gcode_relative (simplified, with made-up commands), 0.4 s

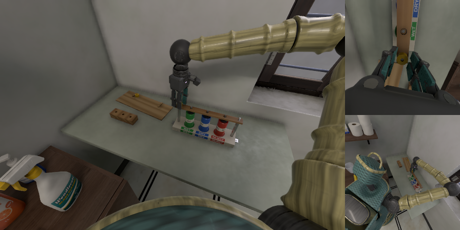R 628 -173 1057, 1 0 -100, -65 76 -1, 35. Base. Head -13 44. Camera 130 -20 1464, 71 -17 -69, -23 -97 0

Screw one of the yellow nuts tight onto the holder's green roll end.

G91 G1 X0.7 Y-0.7 Z0.3 A0.2 B0.0 C43.3 S34.9
